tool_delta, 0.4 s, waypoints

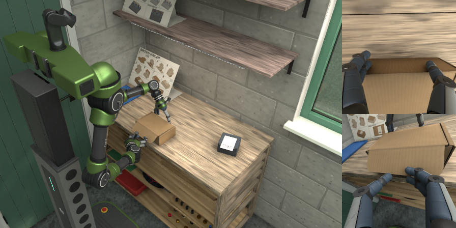R -188 1362 1462, 35 41 84, 89 15 -44, 29, tips 0 -24 145, 12 21 146, -12 22 147. L -53 1350 1647, 10 100 0, 64 -6 -77, 120, tips 0 69 146, 12 -68 147, -12 -68 147. Camera 2274, 0 62 78, 100 0 0

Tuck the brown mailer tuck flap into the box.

R527504511500527491502t500501500i500505501m500500500 L500500500500500500499t500500500i500500500m500501500
